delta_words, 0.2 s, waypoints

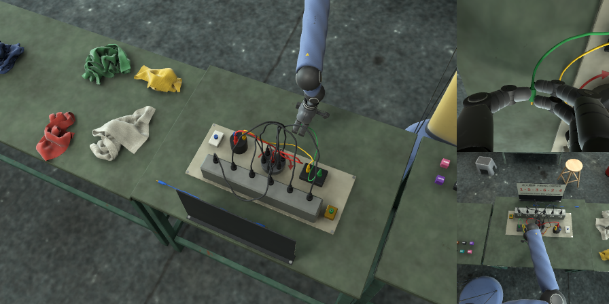R 151 1700 1014, -13 99 6, -43 0 -90, 4, tips 0 -14 158, 15 12 160, -15 13 160. Base. Camera 2623, -8 88 47, 100 9 0

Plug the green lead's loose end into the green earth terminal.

R right 33 up 25 away 7 ccw 20 tipright 2 close 4t500504498i500496498m500495498 B500500500
